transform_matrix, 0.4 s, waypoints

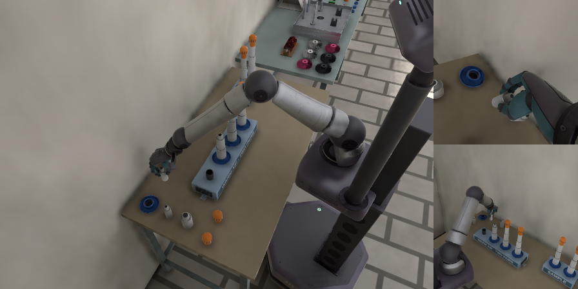R 608 409 853, 0 0 -100, 83 56 0, 18, tips 15 28 124, 25 60 125, 5 61 125, -10 40 59, -21 40 53. Base. Camera -74 784 1884, 44 -47 -77, -77 -64 -6
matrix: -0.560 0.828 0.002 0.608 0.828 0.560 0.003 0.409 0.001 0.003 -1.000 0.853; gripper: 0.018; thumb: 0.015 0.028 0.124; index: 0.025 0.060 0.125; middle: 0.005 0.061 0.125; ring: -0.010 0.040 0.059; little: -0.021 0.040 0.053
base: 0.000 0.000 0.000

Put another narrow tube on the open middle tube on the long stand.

matrix: -0.500 0.866 -0.002 0.570 0.866 0.500 -0.002 0.340 0.000 -0.003 -1.000 0.933; gripper: 0.003; thumb: 0.019 0.058 0.112; index: 0.021 0.045 0.119; middle: 0.005 0.048 0.119; ring: -0.010 0.041 0.057; little: -0.021 0.041 0.051
